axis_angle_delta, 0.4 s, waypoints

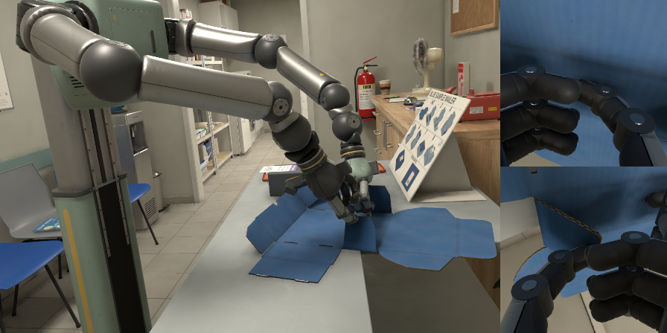R 678 -101 69, 41 33 -85, -8 94 33, 0, tips 0 0 145, 23 11 108, 0 11 108, -23 11 108. L 689 17 18, 19 -36 -91, 15 93 -34, 0, tips 0 -1 144, 23 -12 108, 0 -11 108, -23 -11 108. Base. Camera 825 -964 393, -38 90 -22, 92 37 -10

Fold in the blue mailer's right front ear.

right position: 0.0 -4.4 3.5; rotation: -0.72 0.62 -0.30 7.5; thumb: 0.0 0.1 0.0; index: 0.0 0.0 0.1; middle: 0.0 0.1 0.1; ring: 0.0 -0.1 0.1
left position: -0.1 0.2 -1.0; rotation: 0.91 0.40 0.06 0.9; gripper: 1.6; thumb: 0.0 2.2 0.9; index: 0.0 0.0 0.0; middle: 0.0 0.0 0.0; ring: 0.0 0.0 0.1
base: 0.0 0.0 0.0
